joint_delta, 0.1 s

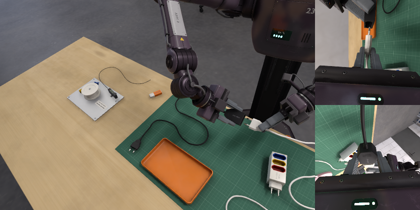R joints -56 140 41 98 -17 59 102, 473 -78 1008, -30 69 -66, -86 10 50, 41. L joints 113 52 -126 135 -10 -33 -151, 481 14 1009, 66 -58 -48, -48 16 -86, 12. Torso joints 694. Base. Camera 928 0 1584, -51 -44 -74, -51 85 -15

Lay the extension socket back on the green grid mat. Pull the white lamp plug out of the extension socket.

R500501500499500501500490 L510525489502503519485488 B500500500
